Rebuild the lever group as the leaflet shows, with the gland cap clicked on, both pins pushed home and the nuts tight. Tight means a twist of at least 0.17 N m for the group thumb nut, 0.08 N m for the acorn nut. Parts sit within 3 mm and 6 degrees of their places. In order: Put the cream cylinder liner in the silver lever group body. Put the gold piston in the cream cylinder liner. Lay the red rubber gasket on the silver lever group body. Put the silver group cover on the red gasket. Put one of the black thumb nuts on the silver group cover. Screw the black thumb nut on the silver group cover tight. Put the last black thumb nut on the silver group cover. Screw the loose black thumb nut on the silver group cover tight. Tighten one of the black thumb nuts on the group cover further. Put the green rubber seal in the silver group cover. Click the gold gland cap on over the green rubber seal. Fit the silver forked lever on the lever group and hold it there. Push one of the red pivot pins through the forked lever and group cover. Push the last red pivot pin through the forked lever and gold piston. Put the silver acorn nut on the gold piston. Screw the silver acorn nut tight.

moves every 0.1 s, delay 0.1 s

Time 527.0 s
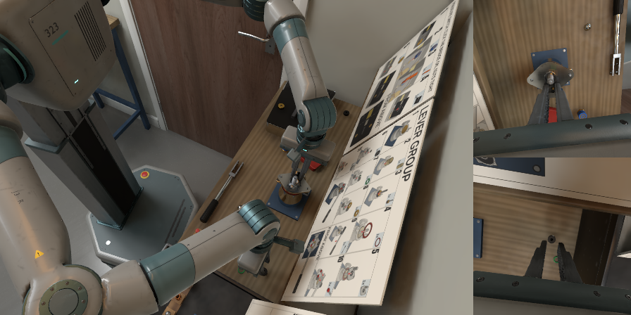C556 R519710305510599494453500412024e439624269 L547698368500600501412500547013e516601442

hold
hold
L499500502500500500515
L499500502500500500512
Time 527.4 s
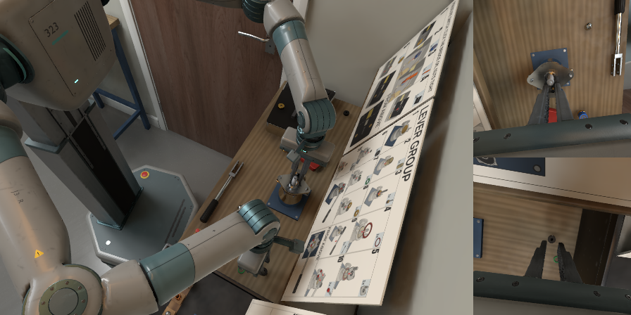C556 R519710305510599494453500412024e439624269 L547699368500600500412500547013e516602442

hold
hold
hold
hold
R497483500501500501500 L499477501e500486501
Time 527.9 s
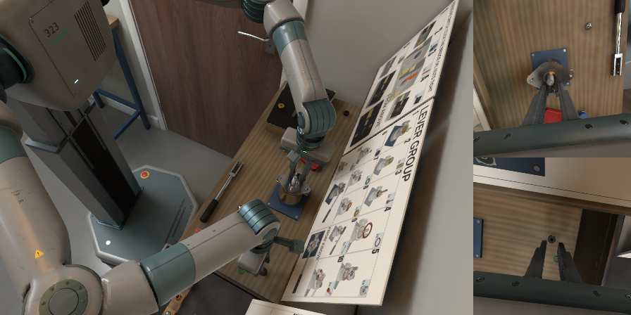C556 R519711305510599494453500412024e439624269 L547700368500600500412500547025e516602442

R494468499502500502500 L501459504499497500500e503474506
R487455494502500504500 L511458519497486501500
R478453489502500505500 L521475537495473502500
R470457483502500505500 L531496552493464502500
